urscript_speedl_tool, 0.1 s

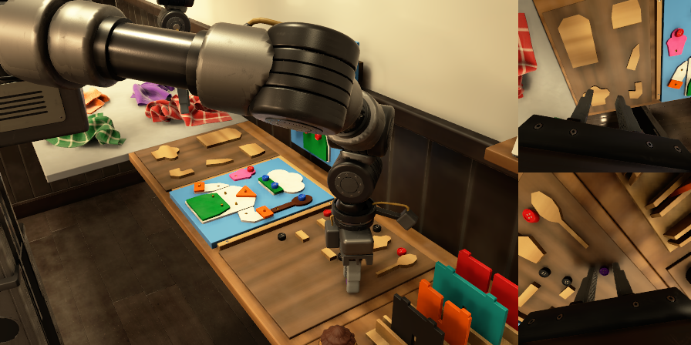R 123 587 677, 0 100 1, -2 1 -100, 29. L -220 459 1225, 0 100 0, 6 0 -100, 41. Base. Camera 607, -3 48 88, 100 6 0

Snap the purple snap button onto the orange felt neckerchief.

speedl(in_tool([0.000, 0.000, 0.000, 0.00, 0.00, 0.00]), a=5) # right
rq_move(255) # right
speedl(in_tool([0.000, 0.000, 0.000, 0.00, 0.00, 0.00]), a=5) # left
rq_move(161) # left
set_base([0.000, 0.000, 0.00])
